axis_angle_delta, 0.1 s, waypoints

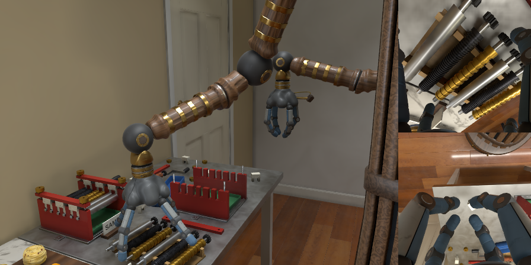R 464 -74 981, 0 -1 -100, 32 95 -1, 31, tips 0 -25 178, 26 0 179, 0 26 178, -26 0 179. L 330 590 810, -8 -3 -100, 36 -93 0, 195, tips 0 110 179, 140 0 163, 0 -110 179, -145 0 159. Base. Camera -462 944 1309, 81 -54 -23, -56 -83 -3

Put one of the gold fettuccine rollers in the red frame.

right position: 0.0 0.0 0.0; thumb: 0.0 0.0 0.0; index: 0.0 0.0 0.0; middle: 0.0 0.0 0.0; ring: 0.0 0.0 0.0
left position: 0.0 0.0 -0.7; rotation: 0.33 -0.39 -0.86 0.9; index: 0.6 0.0 -0.6; ring: -0.1 0.0 -0.2
